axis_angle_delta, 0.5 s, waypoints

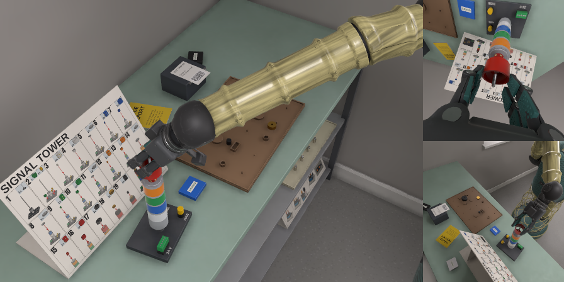R 812 250 300, 60 1 -80, -1 100 0, 49. Base. Camera 307 757 1122, 37 -57 -74, -84 -54 0

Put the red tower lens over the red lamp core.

position: 0.1 -0.1 -1.3; rotation: -0.22 -0.97 0.01 1.0; gripper: 3.9
base: 0.0 0.0 0.0
